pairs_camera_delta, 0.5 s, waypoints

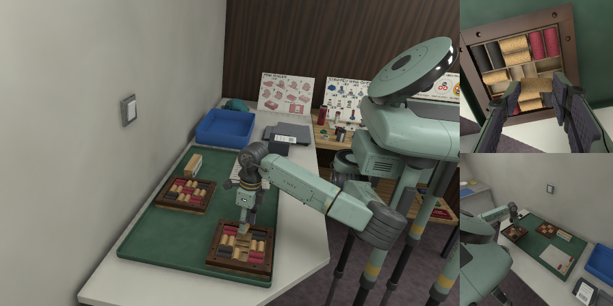R 50 225 969, -7 88 47, 40 -41 82, 43. Base. Camera 741, 6 -88 -46

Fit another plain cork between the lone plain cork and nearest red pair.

position x=-2 y=+40 z=-61 rotation rx=+0.2 ry=-11.5 rz=-6.5 grip=-4 | base forward=+0 left=+0 turn_left=+0.0
